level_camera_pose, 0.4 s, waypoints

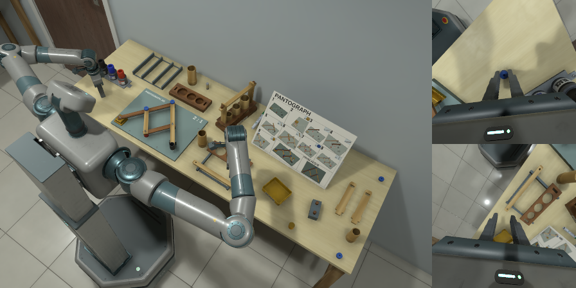R 71 1332 753, 0 100 0, 10 0 99, 36. L -625 1518 1345, 0 100 0, -43 0 90, 23. Base. Camera 1534, 0 83 55, 100 0 0
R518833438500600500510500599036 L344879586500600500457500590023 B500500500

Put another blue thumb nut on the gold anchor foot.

L346862593500600500434500575012
